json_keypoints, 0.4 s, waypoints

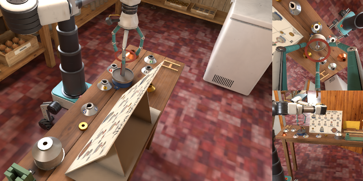R 465 -208 158, 1 0 -100, -25 97 0, 93, tips 0 -53 199, 46 26 200, -46 27 200. Base. Camera 750 -943 715, -20 69 -70, 92 38 11
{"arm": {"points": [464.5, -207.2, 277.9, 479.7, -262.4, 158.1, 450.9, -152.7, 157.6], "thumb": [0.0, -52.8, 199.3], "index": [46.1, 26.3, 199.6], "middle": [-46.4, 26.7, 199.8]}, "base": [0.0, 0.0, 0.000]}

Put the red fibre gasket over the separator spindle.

{"arm": {"points": [463.4, -209.6, 208.6, 478.2, -256.7, 88.6, 448.0, -163.0, 88.5], "thumb": [0.0, -46.2, 199.2], "index": [38.7, 22.2, 199.4], "middle": [-38.0, 20.4, 199.2]}, "base": [0.0, -0.3, 0.000]}
